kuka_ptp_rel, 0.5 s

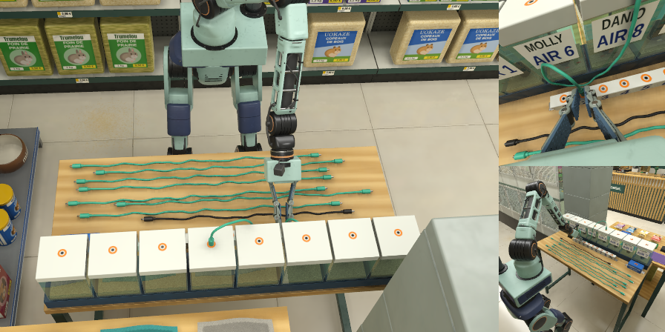R joints -38 48 -21 111 13 -19 15, 648 161 867, 70 1 -71, 1 -100 -1, 12. Torso joints 373. Camera 1407 -89 2280, -56 10 -82, 9 99 6

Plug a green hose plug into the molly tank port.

PTP_REL {A1 -0.62, A2 -0.11, A3 -0.42, A4 0.02, A5 0.69, A6 0.55, A7 0.00}
GRIP(24.5)
